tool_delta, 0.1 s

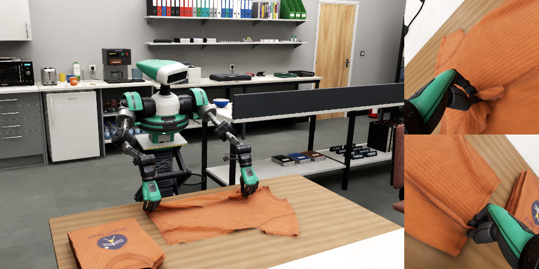R -215 775 1596, -20 91 36, 45 41 -79, 0, tips 14 38 125, 22 51 126, 3 51 126, -12 46 122, -27 49 109. L 213 777 1757, -10 96 25, -40 -27 88, 0, tips 16 -36 125, 22 -51 126, 8 -49 126, -13 -47 122, -27 -49 109. Base. Camera 819, 0 26 97, 100 -1 0

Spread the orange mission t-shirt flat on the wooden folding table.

R500503503t504532484i497481492m501491495r499504500l499503501 L500497506t503467485i498518491m496508495r499496500l499497500 B500500500
